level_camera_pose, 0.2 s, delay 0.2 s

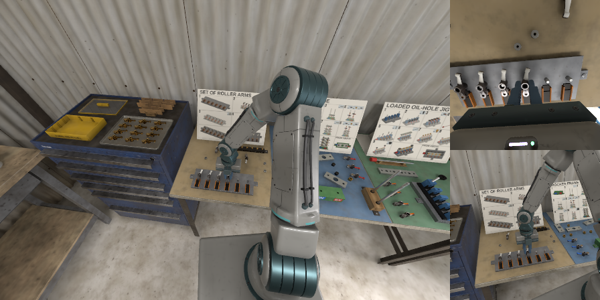R 16 713 465, 0 100 0, 99 0 -13, 16. Base. Head -4 48. Camera 756, 0 74 67, 100 0 0
R504678366500600500599500487016 B500500500 E500500

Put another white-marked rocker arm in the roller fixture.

R504680366500600500599500487006
